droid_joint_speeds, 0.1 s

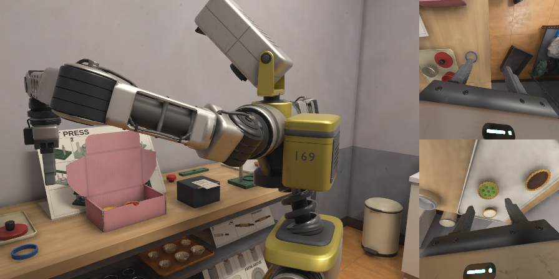R joints 71 95 -84 68 -99 66 -130, 305 -739 78, 10 -33 -94, 96 28 0, 68. L joints 125 57 -119 90 -72 92 -100, 461 342 220, 0 0 -100, -78 63 0, 68. Torso joints 386. Base. Camera -198 823 434, 45 -88 -18, -89 -45 0

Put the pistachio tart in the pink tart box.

[-0.19, -0.07, -0.18, -0.06, 0.12, -0.34, 0.07, 0.39, 0.01, 0.01, 0.00, 0.01, 0.00, 0.00, 0.00, 0.38, 0.000, 0.000, 0.000, 0.00]
